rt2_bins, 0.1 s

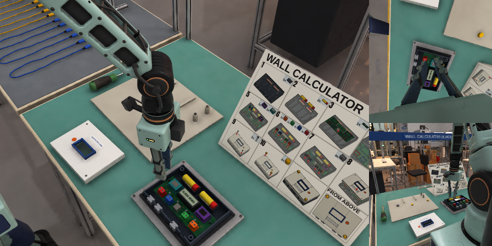R 423 -170 107, 0 0 -100, 87 50 0, 23. Base. Camera 140 -582 790, 44 52 -73, 76 -65 0

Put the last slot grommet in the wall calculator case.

0 135 140 128 129 128 142 212 128 128 128
